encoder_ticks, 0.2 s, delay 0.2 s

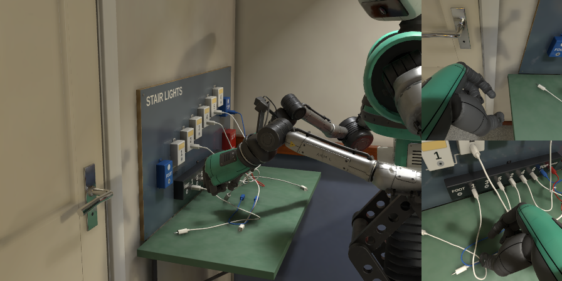R joints 23 26 -45 125 5 -98 106, 428 -54 973, 20 45 -87, 71 -68 -19, 14, tips 15 26 125, 16 67 125, 6 44 74, -10 41 66, -21 40 59. L joints -30 51 30 128 67 -54 41, 404 313 1031, 16 -57 -81, -96 -28 0, 14, tips 15 -26 124, 15 -67 126, 7 -43 74, -10 -40 66, -21 -39 60. Torso joints 355. Base. Camera 102 1349 1389, 29 -93 -23, -95 -30 1
2308,2349,1535,3465,2109,937,3249,14,15,26,125,16,67,125,6,44,74,-10,41,66,-21,40,59,1703,2629,2393,3505,2813,1432,2512,14,15,-26,124,15,-67,126,7,-43,74,-10,-40,66,-21,-39,60,355,0,0,2048

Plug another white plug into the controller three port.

2403,2439,1579,3391,2411,1042,2865,14,14,26,125,15,67,125,7,44,74,-10,41,66,-21,40,59,1703,2629,2392,3504,2811,1433,2512,14,15,-26,124,15,-67,126,6,-44,74,-10,-40,66,-21,-39,59,356,0,0,2048
